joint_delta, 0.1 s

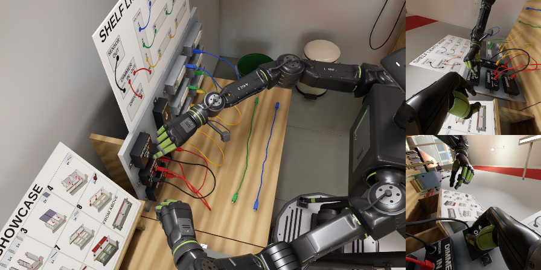R joints 98 -5 -94 46 -16 10 81, 667 230 295, 68 51 -53, -7 76 65, 0, tips 18 38 124, 16 59 126, 7 45 63, -10 43 55, -22 42 50. L joints 65 35 16 68 76 -101 -82, 582 402 301, 70 -22 -67, -12 90 -42, 8, tips 15 -31 124, 15 -63 126, 6 -44 75, -10 -40 66, -21 -39 60. Torso joints 346. Base. Camera 365 674 1066, 20 -56 -80, -96 -28 -5

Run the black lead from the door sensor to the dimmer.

R497498501491499501498500t503531485i506469485m500500500r500500500l501500500 L501500499498499500499501t500500500i501500500m500501499r500500500l500500500 B500500500
